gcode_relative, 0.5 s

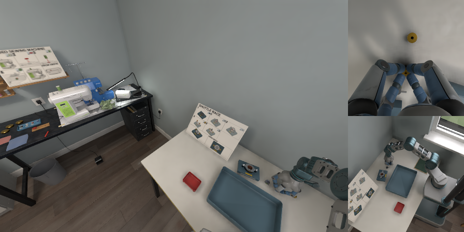R 650 -71 770, 0 0 -100, -92 38 0, 12, tips 0 -16 156, 15 0 157, 0 15 157, -16 0 158. Base. Camera 4 221 1565, 58 53 -62, 67 -74 0

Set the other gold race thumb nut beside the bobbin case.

G91 G1 X0.0 Y0.0 Z0.0 A0.0 B0.0 C0.0 S20.9
M100 (thumb) 0.0 -13.8 4.8
M100 (index) 24.9 1.0 10.9
M100 (middle) 0.0 20.7 8.7
M100 (ring) -23.8 1.0 11.3
